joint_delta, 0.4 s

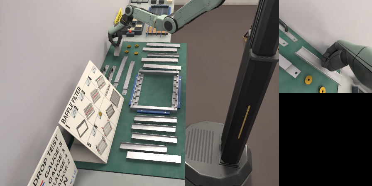R joints 29 39 53 27 -65 -48, 748 -262 64, 1 0 -100, 97 22 1, 0, tips 20 48 148, 30 65 150, 9 64 150, -14 49 71. Torso joints 711. Base. Camera 143 1144 976, 23 -70 -67, -96 -26 -6

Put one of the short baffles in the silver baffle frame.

R520509528590308254500t501510496i499496499m499495498r500501497
